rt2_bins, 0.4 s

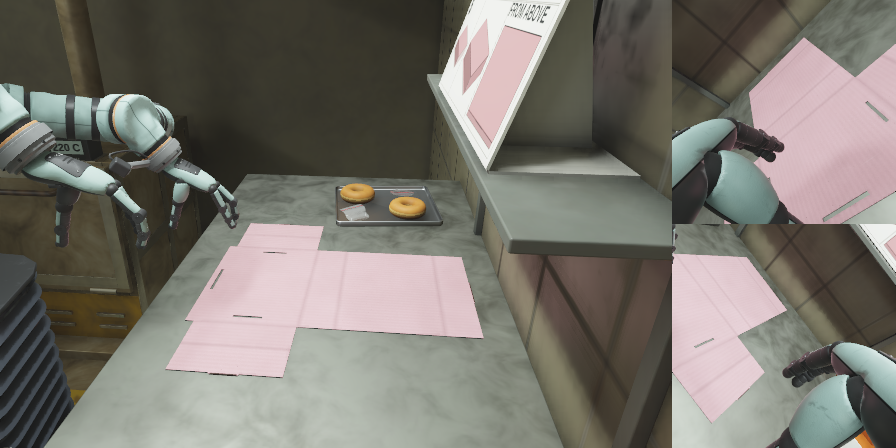R 435 -173 1054, 1 -1 -100, 100 -3 1, 81, tips 13 -8 104, 18 87 105, 3 88 105. L 511 49 967, 0 0 -100, -100 1 0, 81, tips 13 10 103, 18 -89 104, 3 -90 105. Base. Camera 673 -726 1327, 8 90 -43, 100 -8 0

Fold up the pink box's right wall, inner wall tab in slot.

0 172 78 85 125 120 110 31 128 130 128 128 125 128 128 127 128 128 128 128 128 128 128 0 128 128 128 128 128 128 128 128 128 128 128 128
